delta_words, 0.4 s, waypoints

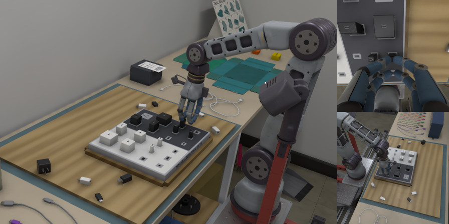R 151 697 1357, -4 100 2, 49 0 87, 3, tips 18 -10 147, 18 8 145, -18 10 147, -18 -10 147. Base. Camera 789, 5 45 89, 99 -11 0

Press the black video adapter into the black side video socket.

R right 1 up 5 away 1 tipaway 0 open 1t500502500i500503503m500500500r500500500 B500500500
